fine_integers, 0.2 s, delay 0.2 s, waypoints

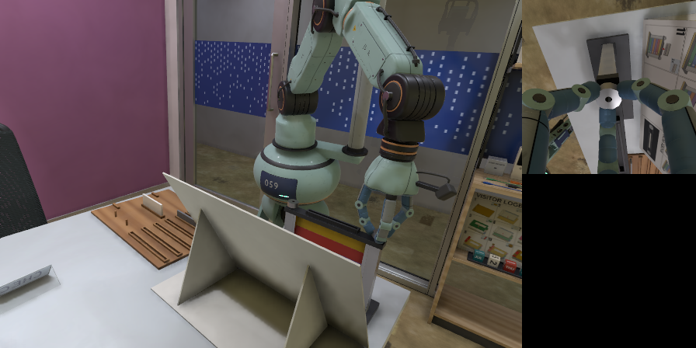R 418 400 200, 0 -1 -100, 71 -71 0, 18, tips 0 -18 145, 15 8 146, -14 6 146. Base. Camera 994 461 491, -82 -47 -34, -52 85 7
41809,39994,20012,28975,12011,-34,1806,0,-1794,14509,1548,825,14610,-1423,643,14618,0,0,0

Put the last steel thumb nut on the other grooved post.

41545,40227,19938,31006,4781,-52,360,0,515,13169,-44,-1046,13389,240,-1104,13321,-71,-35,2
